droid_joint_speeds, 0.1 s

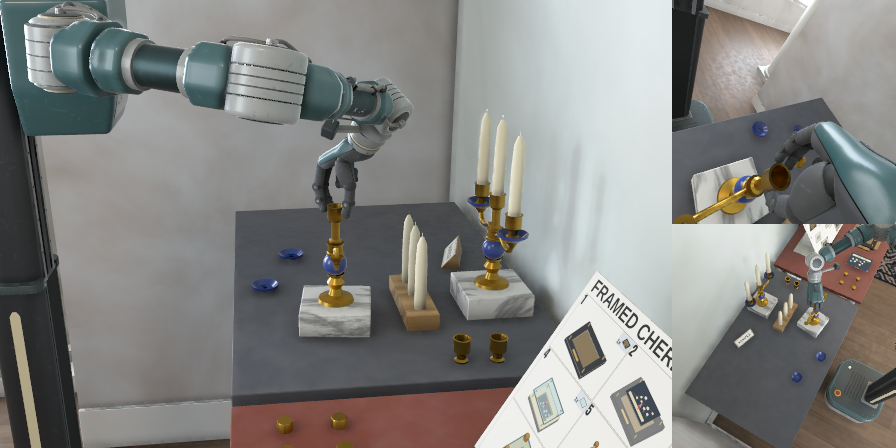R joints 87 35 -103 90 125 -66 -81, 472 -32 227, -1 -2 -100, -56 83 -1, 34, tips 15 22 125, 24 71 126, 6 71 125, -10 42 64, -22 41 57. Torso joints 825. Base. Camera 341 -1331 671, 9 93 -34, 99 -10 -1

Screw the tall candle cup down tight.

[0.01, -0.66, -0.04, -0.63, -0.10, -1.24, -1.60, 0.65, 0.000, 0.000, 0.000, 0.000, 0.000, 0.000, 0.000, 0.000, 0.000, 0.000, 0.000, 0.000, 0.009, -0.020, 0.021, 0.002, 0.000, 0.000, 0.00]
